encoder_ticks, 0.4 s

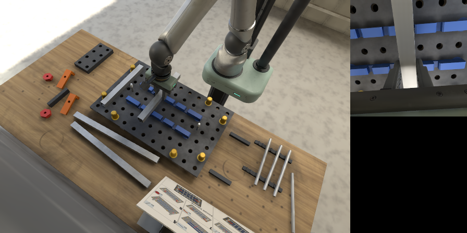R joints 24 15 4 117 -2 48 -19, 440 -151 135, 0 0 -100, 0 -100 0, 25. Torso joints 520. Base. Camera 838 110 807, -45 -21 -87, -52 85 7
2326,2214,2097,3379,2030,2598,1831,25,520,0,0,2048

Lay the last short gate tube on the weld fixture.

2214,2183,2139,3421,2022,2588,1995,0,520,0,0,2048
